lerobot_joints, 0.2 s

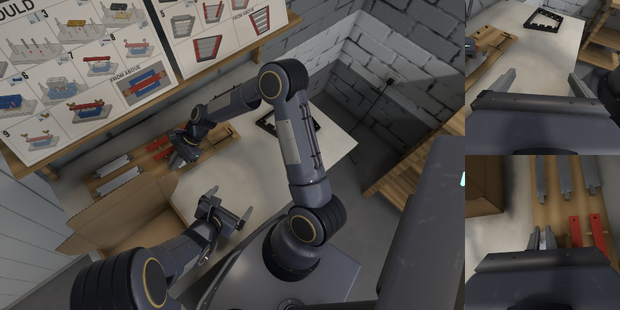R joints 17 45 4 96 31 36 -112, 532 -163 868, 20 61 -77, 95 -31 0, 11. L joints -37 43 0 132 126 34 5, 279 -156 949, 4 -84 -54, -100 -6 1, 110. Torso joints 527. Base. Camera 138 99 1755, 25 -41 -88, -82 -58 4
{"right_j1.pos": 16.6, "right_j2.pos": 45.0, "right_j3.pos": 4.2, "right_j4.pos": 95.6, "right_j5.pos": 30.7, "right_j6.pos": 35.7, "right_j7.pos": -112.4, "right_grip.pos": 10, "left_j1.pos": -37.2, "left_j2.pos": 43.4, "left_j3.pos": 0.0, "left_j4.pos": 131.6, "left_j5.pos": 126.1, "left_j6.pos": 34.2, "left_j7.pos": 5.2, "left_grip.pos": 100, "t1.pos": 527.0, "forward.pos": 0.0, "left.pos": 0.0, "turn_left.pos": 0.0}

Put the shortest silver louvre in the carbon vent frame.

{"right_j1.pos": 19.5, "right_j2.pos": 41.3, "right_j3.pos": 3.4, "right_j4.pos": 97.5, "right_j5.pos": 29.4, "right_j6.pos": 40.2, "right_j7.pos": -113.2, "right_grip.pos": 0, "left_j1.pos": -37.2, "left_j2.pos": 43.4, "left_j3.pos": 0.0, "left_j4.pos": 131.6, "left_j5.pos": 126.1, "left_j6.pos": 34.2, "left_j7.pos": 5.2, "left_grip.pos": 100, "t1.pos": 527.0, "forward.pos": 0.0, "left.pos": 0.0, "turn_left.pos": 0.0}
